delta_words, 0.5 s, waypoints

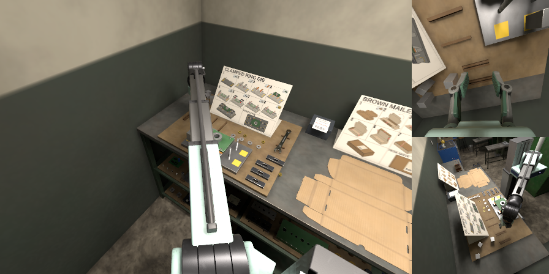R -53 654 929, 0 100 0, -74 0 -67, 50. Base. Camera 792, 0 70 72, 100 0 0

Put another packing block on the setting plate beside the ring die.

R right 35 down 32 away 122 tipaway 0 open 1
